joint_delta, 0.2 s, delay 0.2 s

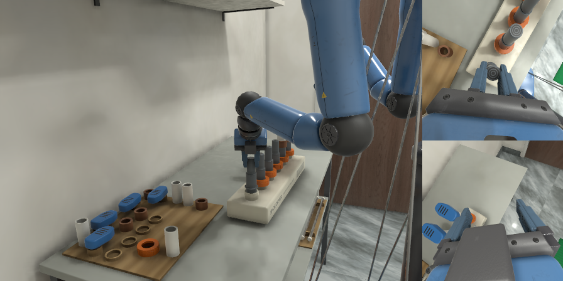R joints 24 -3 131 0 -83 0, 489 -398 370, 65 -29 -71, -40 -91 0, 94. L joints -6 -21 119 16 -77 144, 380 124 188, 34 -30 -89, -67 -74 0, 25. Torso joints 824. Base. Camera -384 794 542, 80 -54 -27, -57 -82 -5

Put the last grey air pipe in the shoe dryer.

R500500499500500500500 L500500474502525493492 B500500500
